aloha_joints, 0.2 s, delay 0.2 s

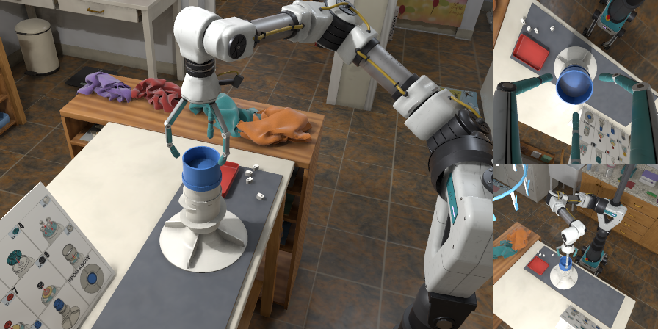R joints 120 30 -96 92 114 -98 -28, 595 -106 315, 0 0 -100, 0 100 0, 107, tips 0 -60 200, 52 30 199, -52 30 199. Torso joints 350. Base. Camera 322 717 979, 15 -76 -63, -97 -23 4
[2.096, 0.524, -1.672, 1.603, 1.989, -1.706, -0.487, 0.61, 0.000, -0.060, 0.200, 0.052, 0.030, 0.199, -0.052, 0.030, 0.199, 0.350, 0.000, 0.000, 0.000]

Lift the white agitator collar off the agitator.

[1.999, 0.558, -1.708, 1.693, 1.899, -1.608, -0.454, 0.61, 0.000, -0.060, 0.199, 0.052, 0.030, 0.199, -0.052, 0.030, 0.199, 0.350, 0.000, 0.000, 0.000]
